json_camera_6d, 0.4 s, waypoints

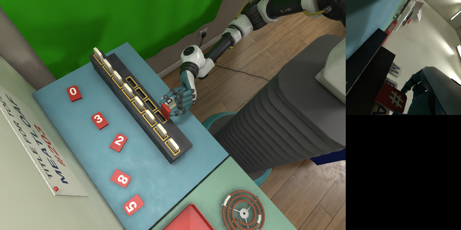R -15 -24 675, -78 54 -31, 62 71 -34, 21, tips 15 22 124, 15 72 125, 7 45 63, -10 43 56, -22 42 51. Base. Camera 738, 11 -38 -92
{"arm": {"position": [-0.015, -0.024, 0.675], "rotation": [-0.038, 0.462, 0.886, 0.620, 0.706, -0.342], "gripper": 0.021, "thumb": [0.015, 0.022, 0.124], "index": [0.015, 0.072, 0.125], "middle": [0.007, 0.045, 0.063], "ring": [-0.010, 0.043, 0.056], "little": [-0.022, 0.042, 0.051]}, "base": [0.000, 0.000, 0.000]}

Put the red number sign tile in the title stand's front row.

{"arm": {"position": [-0.030, -0.020, 0.712], "rotation": [-0.082, 0.360, 0.929, 0.637, 0.736, -0.229], "gripper": 0.006, "thumb": [0.016, 0.033, 0.122], "index": [0.016, 0.060, 0.123], "middle": [0.007, 0.045, 0.063], "ring": [-0.010, 0.042, 0.057], "little": [-0.021, 0.042, 0.051]}, "base": [0.000, 0.000, 0.000]}
